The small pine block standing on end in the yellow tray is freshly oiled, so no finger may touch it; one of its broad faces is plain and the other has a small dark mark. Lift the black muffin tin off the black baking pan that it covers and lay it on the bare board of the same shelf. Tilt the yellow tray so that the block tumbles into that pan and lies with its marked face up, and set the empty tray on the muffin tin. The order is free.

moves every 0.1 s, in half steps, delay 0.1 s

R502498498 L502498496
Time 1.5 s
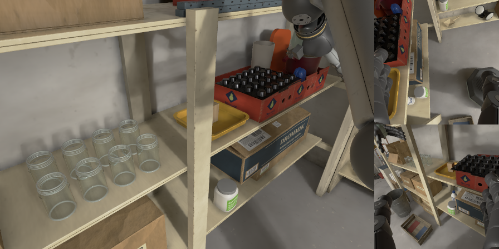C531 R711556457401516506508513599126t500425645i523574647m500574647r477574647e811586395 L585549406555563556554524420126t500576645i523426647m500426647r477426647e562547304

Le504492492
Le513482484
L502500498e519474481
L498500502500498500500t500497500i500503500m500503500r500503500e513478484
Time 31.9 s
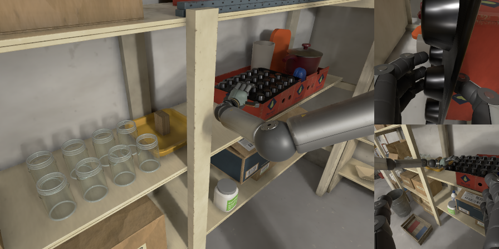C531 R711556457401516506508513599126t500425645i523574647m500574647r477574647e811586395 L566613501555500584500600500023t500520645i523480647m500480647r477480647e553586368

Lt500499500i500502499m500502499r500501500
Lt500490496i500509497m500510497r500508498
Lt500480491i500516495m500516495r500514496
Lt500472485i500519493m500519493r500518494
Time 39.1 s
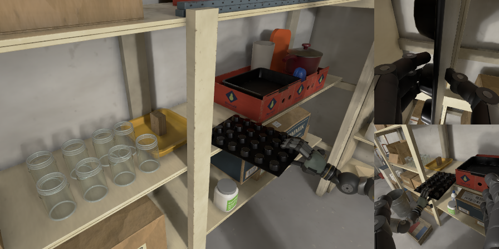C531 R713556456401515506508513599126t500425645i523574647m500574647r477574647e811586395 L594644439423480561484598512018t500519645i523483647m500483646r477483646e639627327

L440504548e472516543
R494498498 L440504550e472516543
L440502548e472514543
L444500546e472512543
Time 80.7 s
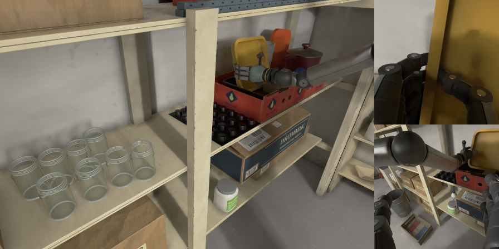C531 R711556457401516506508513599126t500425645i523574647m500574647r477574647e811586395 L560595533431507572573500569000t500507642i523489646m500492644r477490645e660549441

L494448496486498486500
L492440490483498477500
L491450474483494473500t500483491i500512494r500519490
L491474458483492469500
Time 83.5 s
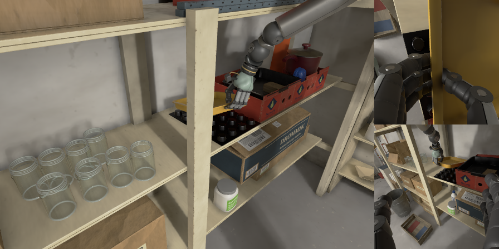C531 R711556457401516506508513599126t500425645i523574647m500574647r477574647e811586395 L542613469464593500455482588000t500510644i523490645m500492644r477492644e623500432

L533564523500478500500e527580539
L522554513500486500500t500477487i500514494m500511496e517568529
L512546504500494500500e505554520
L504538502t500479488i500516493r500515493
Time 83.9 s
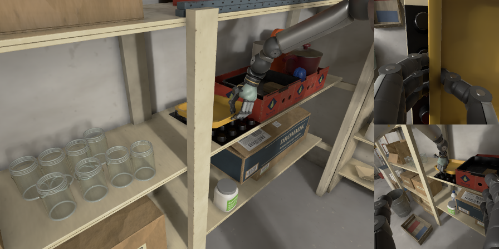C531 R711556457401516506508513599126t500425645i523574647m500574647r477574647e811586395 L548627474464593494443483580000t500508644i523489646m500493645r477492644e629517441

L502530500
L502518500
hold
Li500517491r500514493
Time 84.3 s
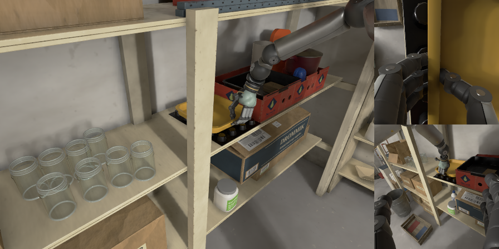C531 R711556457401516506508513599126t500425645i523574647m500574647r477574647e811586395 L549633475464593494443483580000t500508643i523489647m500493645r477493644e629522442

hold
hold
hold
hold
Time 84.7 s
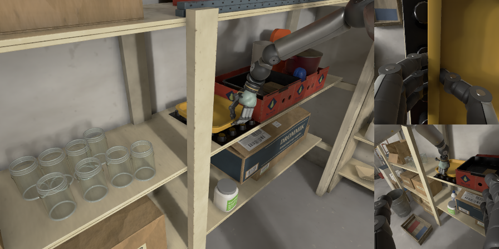C531 R711556457401516506508513599126t500425645i523574647m500574647r477574647e811586395 L549633475464593494443483580000t500508643i523489646m500493645r477493644e629522443

L502498498498500500500
hold
hold
hold
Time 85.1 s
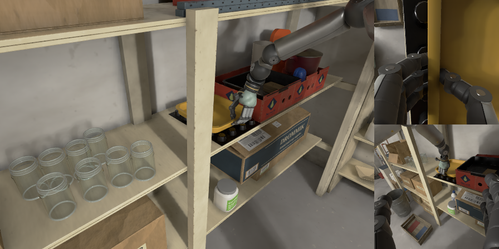C531 R711556457401516506508513599126t500425645i523574647m500574647r477574647e811586395 L549633475465593494443484580000t500508643i523489646m500493645r477493644e629522443

Lt500489495i500509496m500506498r500507497
Lt500500501i500501500m500501500r500501500
Lt500501500i500499500m500499500r500499500
hold
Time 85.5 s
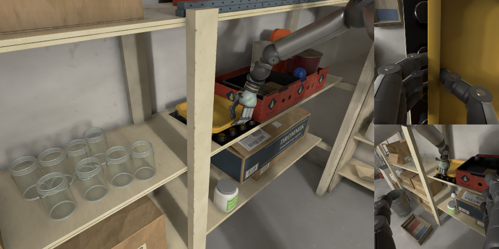C531 R711556457401516506508513599126t500425645i523574647m500574647r477574647e811586395 L549633475465593494443484580000t500510644i523487647m500492645r477492645e629522443

L500498498t500500499i500500499m500499499r500499499
Lt500501499i500500499m500499500r500499500
Lt500505499i500496499m500495500r500495500
Lt500512500i500491499m500489501r500489501
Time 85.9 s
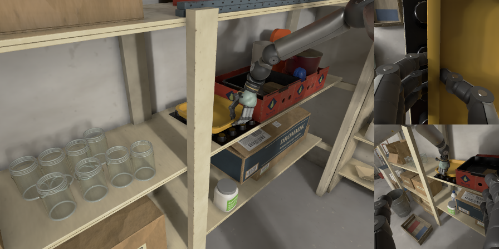C531 R711556457401516506508513599126t500425645i523574647m500574647r477574647e811586395 L549633475465593494443484580003t500511644i523486647m500490645r477491644e629522443

Lt500511501i500491499r500490502
Li500492500
Lt500504501i500498500m500497501r500497501
Li500502501
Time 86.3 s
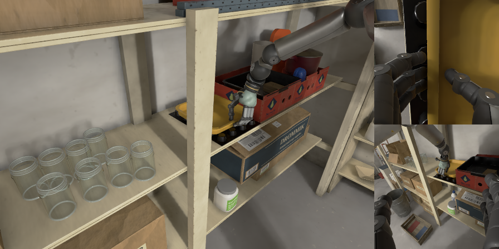C531 R711556457401516506508513599126t500425645i523574647m500574647r477574647e811586395 L549633475464593493443484580024t500521644i523476646m500480646r477481646e629522443

L500494498t500502501i500502501m500498501r500498501
L502482498i500501500
L506464494m500499500r500498500
L510448490500502500500
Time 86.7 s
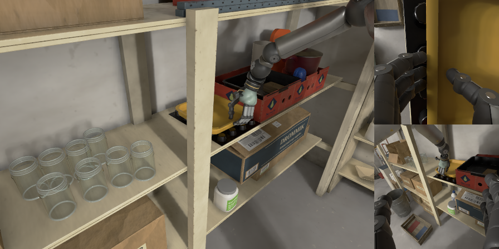C531 R711556457401516506508513599126t500425645i523574647m500574647r477574647e811586395 L549631475464593494443484580027t500523645i523478647m500479647r477479647e629521442

L515440477500508500500
L524440455498514500500
L522446431496518500500
L517454417496520502500
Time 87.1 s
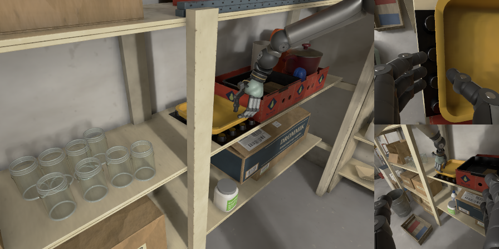C531 R711556457401516506508513599126t500425645i523574647m500574647r477574647e811586395 L553619468464593496449484585027t500523645i523478646m500478647r477478646e636513439

L503462404496522502500e533468479
L488470398496520500500
L476474395496518500500
L474476395496518500500
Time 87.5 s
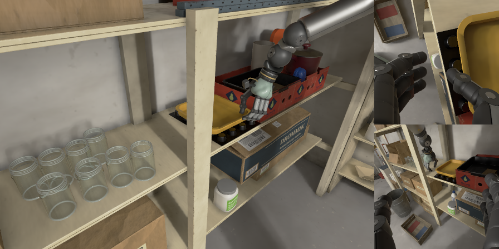C531 R712556457401516506508513599126t500425645i523574647m500574647r477574647e811586395 L553611448462593499463486592028t500523645i523478646m500478647r477478646e644505434

L474476395496518500500e478476489
L472478397498518500500e466474491
L461482403496520502500e450478492
L447486408496522502500
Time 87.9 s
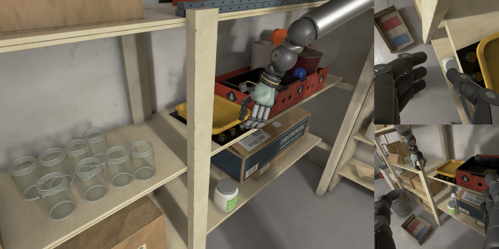C531 R711556457401516506508513599126t500425645i523574647m500574647r477574647e811586395 L547606425462593502476488596028t500523645i523478646m500478647r477478646e639500432

L435490416496522502500
L425494419496522502500
L421496423494522502500
L421494421494524504500e395494468
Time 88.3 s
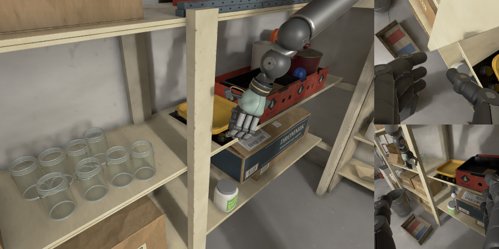C531 R711556457401516506508513599126t500425645i523574647m500574647r477574647e811586395 L533604407462592505492492599028t500523645i523478646m500478647r477478646e620497430

L425494421496524504500e397494460
L425492421496524502500
L423492423496522504500
L423492425496522504500
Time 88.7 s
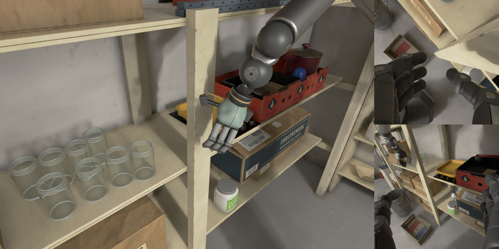C531 R711556457401516506508513599126t500425645i523574647m500574647r477574647e811586395 L516603390461592508510496599028t500523645i523478646m500478647r477478646e597496421

L418490439498518508500
L413484461502514514500
L409476483503508522500e459506467
L404470499505504528500
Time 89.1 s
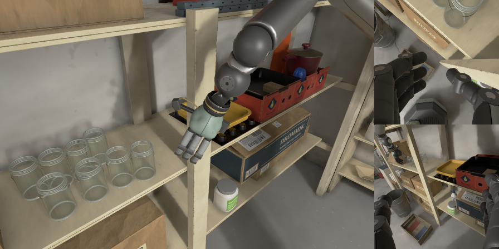C531 R711556457401516506508513599126t500425645i523574647m500574647r477574647e811586395 L497601379456589512523498597028t500523645i523478646m500478647r477478646e580499411

L404468511507502530500
L402468513507500530500
L400470513509500530500e473516483
L400472513509500532500e471518479
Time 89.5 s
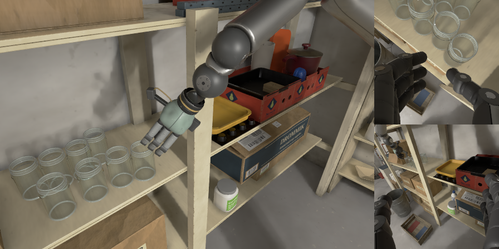C531 R711556457401516506508513599126t500425645i523574647m500574647r477574647e811586395 L475594382439577517525499597028t500523645i523478646m500478647r477478646e573501407

L399476517509500536500e471524483
L403484527511500542500e470532489
L407496535512500546500e466542489
L411502539512500550500e461550483
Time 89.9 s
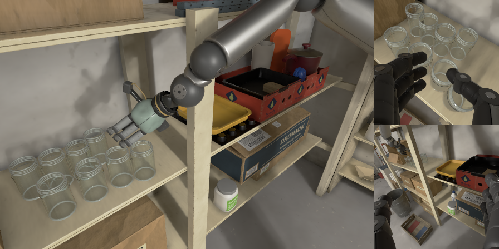C531 R711556457401516506508513599126t500425645i523574647m500574647r477574647e811586395 L452590387420556522526500597028t500523645i523478646m500478647r477478646e566506402

L425504533512500546500e463546477
L449502524509500534500
L472498513505498520500
L492496504
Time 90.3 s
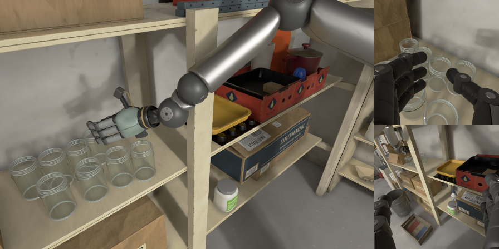C531 R711556457401516506508513599126t500425645i523574647m500574647r477574647e811586395 L437591394408530526527501596028t500523645i523478646m500478647r477478646e558516398

L502494500502500504500
hold
hold
R500500496
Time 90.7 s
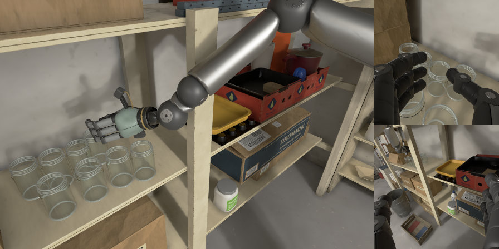C531 R711556457401516506508513599126t500425645i523574647m500574647r477574647e811586395 L436590394407527526527500596028t500523645i523478646m500478647r477478646e557517397

R500504496
R502508496e500510502 Le504504502
R504514498e500518504 Le508508504
R504520498e498522504 Le510512506
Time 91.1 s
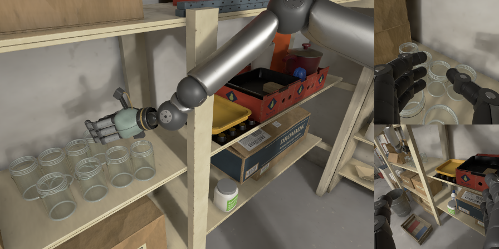C531 R711557457401516506508513599126t500425645i523574647m500574647r477574647e811587395 L436591394407527525526500596028t500523645i523478646m500478647r477478646e558518397

R502524498e498526502 Le510512506
R502528496e498530502 Le510516506
R502532496e498534502 Le512518508
R502534496e500536502 Le514520508
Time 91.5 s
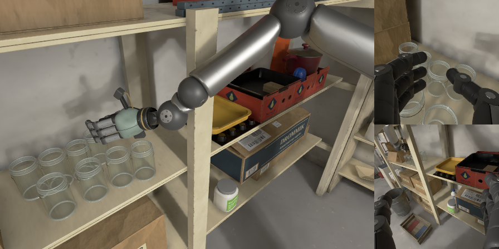C531 R711563457401516506508513599126t500425645i523574647m500574647r477574647e811592395 L436591394407527525527500596028t500523645i523478646m500478647r477478646e560521398

R502538498e500540502 Le514522506
R502540498e498542504 Le514524506
R502540498e498542502 Le514524506
R502540496e500542500 Le514524506
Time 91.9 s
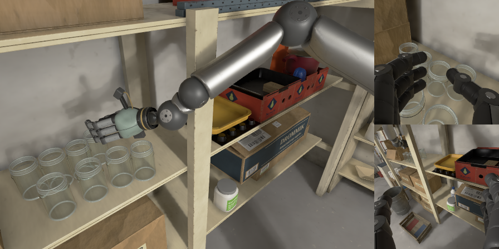C531 R711572457401516506508513599126t500425645i523574647m500574647r477574647e811601395 L436590394407527525527500596028t500523645i523478646m500478647r477478646e562525400

R502542496e500542500 Le514524504
R502542496e498542502 Le512526504
R504540498e498542502 Le512526504
R504536498e498538504 Le512526502
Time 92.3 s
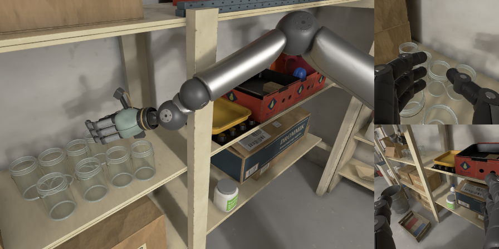C531 R711582457401516506508513599126t500425645i523574647m500574647r477574647e811610395 L436590394407527525526500596028t500523645i523478646m500478647r477478646e565531401

R502534498e500536504 Le510524502
R500532496e500534502 Le510522502
R502526496e498528502 L502498496e508520500
R502522496e498524502 Le506516500
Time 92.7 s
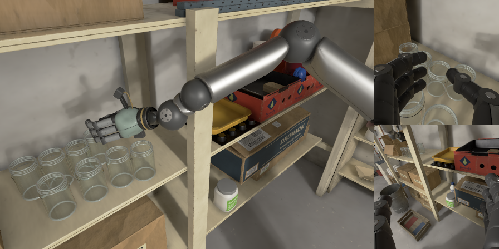C531 R711589457401516506508513599126t500425645i523574647m500574647r477574647e811619395 L436590394407527525526500596028t500523645i523478646m500478647r477478646e568536401

R502518498e498520502 Le504514502
R502512498e500512502 L502498498
R502508498e500508500 L502500498
hold
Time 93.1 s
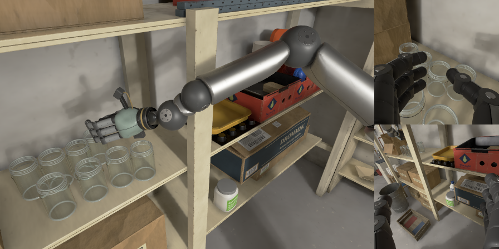C531 R711593457401516506508513599126t500425645i523574647m500574647r477574647e811623395 L436590394407527525526500596028t500523645i523478646m500478647r477478646e569539401

hold
hold
L496502504500502498500
L490504512502502496500
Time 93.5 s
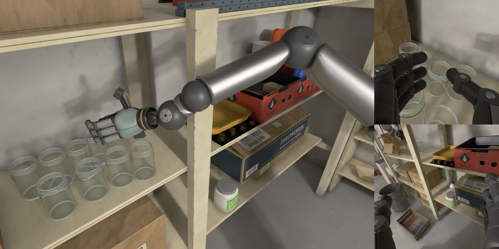C531 R711593457401516506508513599126t500425645i523574647m500574647r477574647e811623395 L436590394407527526527500596028t500523645i523478646m500478647r477478646e569539401

L479510523504504494500
L471514533506506494500
L465516537506506494500
L463516541508506492500
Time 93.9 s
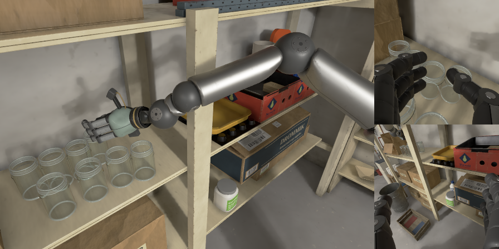C531 R711593457401516506508513599126t500425645i523574647m500574647r477574647e811623395 L430594401409531530530496595028t500523645i523478646m500478647r477478646e565542399

L462516543508508492500
L463514541508508492500
L463516541506506492500
L463516541506506492500
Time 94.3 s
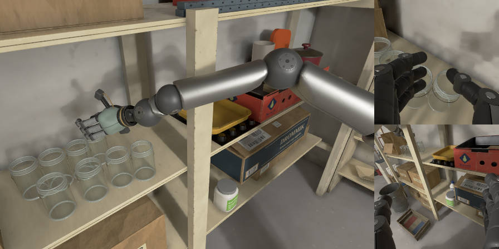C531 R711593457401516506508513599126t500425645i523574647m500574647r477574647e811623395 L422598411413534536534488593028t500523645i523478646m500478647r477478646e558550393

L465516541508508492500
L467514537506506492500
L475508525504504496500
L486502514504504498500
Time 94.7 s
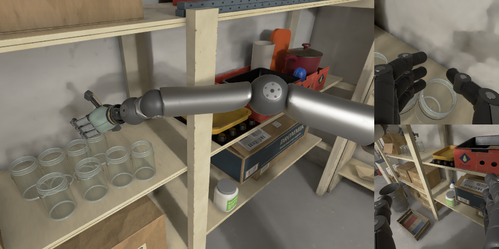C531 R711593457401516506508513599126t500425645i523574647m500574647r477574647e811623395 L414602420417538541537482591028t500523645i523478646m500478647r477478646e549563384

L496496506
hold
hold
hold
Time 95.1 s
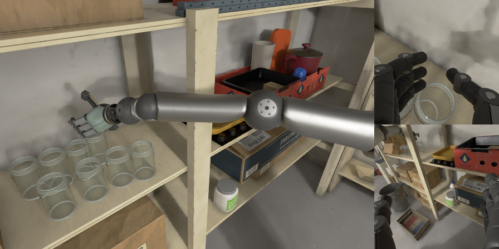C531 R711593457401516506508513599126t500425645i523574647m500574647r477574647e811623395 L412603421418538543538481590028t500523645i523478646m500478647r477478646e546571379

hold
L504498496
R502498496 L504500498
L502502502502500502500
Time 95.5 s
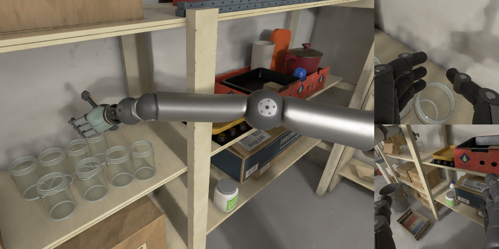C531 R711593457401516506508513599126t500425645i523574647m500574647r477574647e811623395 L412603421418538543538481590028t500523645i523478646m500478647r477478646e546571379

L500506502502500504500
L498508502504500506500
L500508500
L500508500502500502500
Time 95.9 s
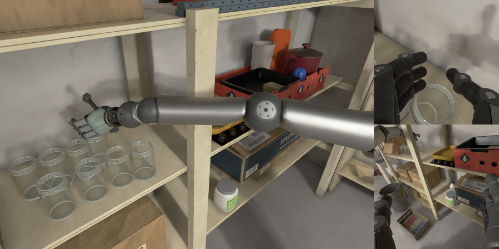C531 R711593457401516506508513599126t500425645i523574647m500574647r477574647e811623395 L411605423417535544539480590028t500523645i523478646m500478647r477478646e546573380

L502506500502500502500
L502508498
L504506500500500502500
L504508496
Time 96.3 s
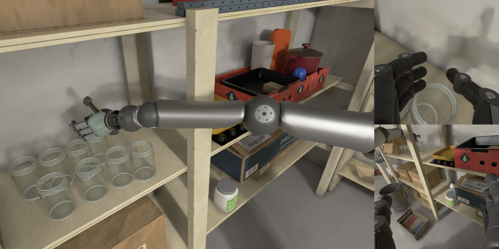C531 R711593457401516506508513599126t500425645i523574647m500574647r477574647e811623395 L411607423417534544539480590028t500523645i523478646m500478647r477478646e546575380

L504506498
L502506496
L502504496
L504496496
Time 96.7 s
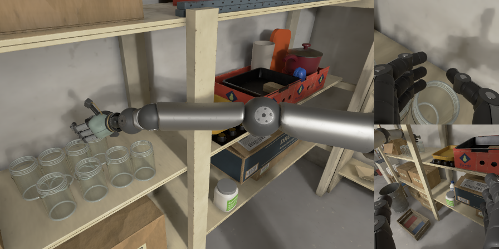C531 R711593457401516506508513599126t500425645i523574647m500574647r477574647e811623395 L411609423416533544539481590028t500523645i523478646m500478647r477478646e546576380

hold
Lr500499501
hold
hold
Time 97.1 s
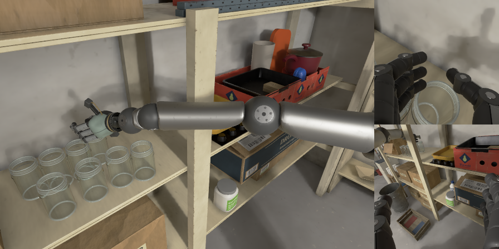C531 R711593457401516506508513599126t500425645i523574647m500574647r477574647e811623395 L411609423416533544539481590028t500523645i523478646m500478647r477478646e546575380

hold
L502498496
L502500496
L502502496
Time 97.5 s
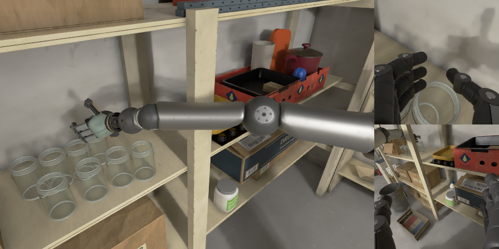C531 R711593457401516506508513599126t500425645i523574647m500574647r477574647e811623395 L411609423416533544539480590028t500523645i523478646m500478647r477478647e546576380

L504502496
hold
L504502498r500498500
L508502500502502500500
